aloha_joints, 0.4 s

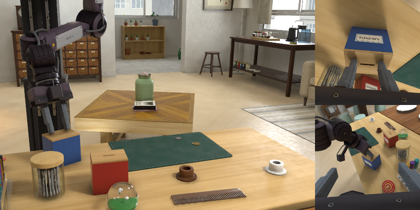R joints -1 70 -30 109 -41 31 -146, 362 -162 298, 9 90 -43, 97 -17 -16, 110. L joints -13 -4 -37 89 62 -53 9, 374 97 101, 33 22 -92, -55 83 0, 37. Torso joints 931. Base. Camera 1317 220 419, -95 16 -26, 16 99 1
[-0.222, -0.065, -0.640, 1.545, 1.083, -0.933, 0.155, 0.34, -0.023, 1.221, -0.523, 1.900, -0.722, 0.540, -2.545, 1.00, 0.931, 0.000, 0.000, 0.000]

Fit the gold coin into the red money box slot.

[-0.230, -0.053, -0.651, 1.567, 1.103, -0.925, 0.144, 0.34, -0.024, 1.222, -0.523, 1.901, -0.722, 0.539, -2.545, 1.00, 0.932, 0.000, 0.000, 0.000]
